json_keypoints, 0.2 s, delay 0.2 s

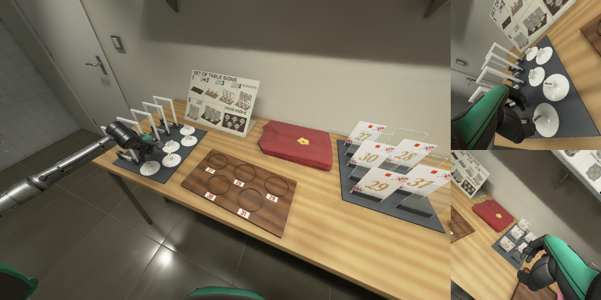R 239 -471 455, 1 0 -100, 98 -21 1, 22, tips 15 28 124, 24 65 125, 6 65 125, -10 40 66, -21 39 59. L 548 372 92, -1 26 -96, -100 -2 0, 32, tips 15 -23 124, 24 -70 126, 6 -70 125, -10 -40 66, -21 -39 60. Base. Head 4 41. Camera 98 6 568, 73 6 -68, 8 -100 0
{"right": {"points": [238.2, -471.3, 574.8, 218.8, -466.6, 454.6, 259.8, -475.5, 455.0], "thumb": [14.7, 28.3, 123.9], "index": [24.0, 65.0, 125.4], "middle": [6.0, 65.4, 125.2], "ring": [-9.9, 39.9, 65.8], "little": [-21.4, 39.0, 59.3]}, "left": {"points": [548.7, 339.9, 207.4, 521.7, 370.9, 91.7, 574.0, 372.2, 91.7], "thumb": [15.1, -23.0, 124.1], "index": [23.6, -70.2, 125.5], "middle": [5.8, -70.2, 125.3], "ring": [-10.0, -40.2, 65.7], "little": [-21.0, -39.1, 59.7]}, "base": [0.0, 0.0, 0.000], "head": [0.076, 0.719]}

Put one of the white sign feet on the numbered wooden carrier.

{"right": {"points": [238.4, -471.2, 574.7, 218.9, -466.6, 454.6, 260.1, -475.5, 454.9], "thumb": [14.7, 28.1, 124.0], "index": [24.2, 65.0, 125.6], "middle": [6.0, 65.6, 125.2], "ring": [-9.9, 40.0, 65.8], "little": [-20.8, 38.9, 58.8]}, "left": {"points": [551.9, 347.9, 174.1, 524.1, 378.7, 58.6, 575.1, 382.2, 58.6], "thumb": [15.2, -23.9, 124.1], "index": [23.6, -68.7, 125.5], "middle": [5.8, -68.8, 125.4], "ring": [-10.1, -40.5, 66.4], "little": [-21.2, -39.2, 60.4]}, "base": [-0.1, -0.2, 0.000]}
